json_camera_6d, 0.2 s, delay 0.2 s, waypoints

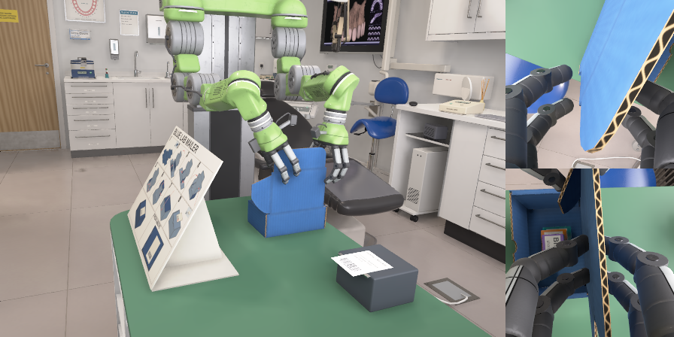R 95 17 1059, 46 82 33, 35 18 -92, 0, tips 18 -5 145, 18 6 146, -18 7 146, -18 -5 145. L 196 21 1114, -14 97 21, -70 -25 67, 33, tips 18 25 147, 18 -24 147, -18 -24 147, -18 24 146. Base. Camera 1216, 3 -96 -27
{"right": {"position": [0.095, 0.017, 1.059], "rotation": [0.816, -0.542, 0.202, 0.347, 0.180, -0.920], "gripper": 0.000, "thumb": [0.018, -0.005, 0.145], "index": [0.018, 0.006, 0.146], "middle": [-0.018, 0.007, 0.146], "ring": [-0.018, -0.005, 0.145]}, "left": {"position": [0.196, 0.021, 1.114], "rotation": [-0.702, 0.050, -0.711, -0.698, -0.248, 0.672], "gripper": 0.033, "thumb": [0.018, 0.025, 0.147], "index": [0.018, -0.024, 0.147], "middle": [-0.018, -0.024, 0.147], "ring": [-0.018, 0.024, 0.146]}, "base": [0.000, 0.000, 0.000]}

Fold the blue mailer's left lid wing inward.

{"right": {"position": [0.094, 0.016, 1.058], "rotation": [0.809, -0.546, 0.216, 0.360, 0.171, -0.917], "gripper": 0.000, "thumb": [0.018, 0.027, 0.123], "index": [0.018, -0.035, 0.111], "middle": [-0.018, -0.037, 0.110], "ring": [-0.018, 0.035, 0.113]}, "left": {"position": [0.222, 0.023, 1.113], "rotation": [-0.956, -0.152, -0.250, -0.211, -0.234, 0.949], "gripper": 0.032, "thumb": [0.019, 0.024, 0.146], "index": [0.018, -0.024, 0.147], "middle": [-0.018, -0.024, 0.147], "ring": [-0.018, 0.023, 0.147]}, "base": [0.000, 0.000, -0.001]}
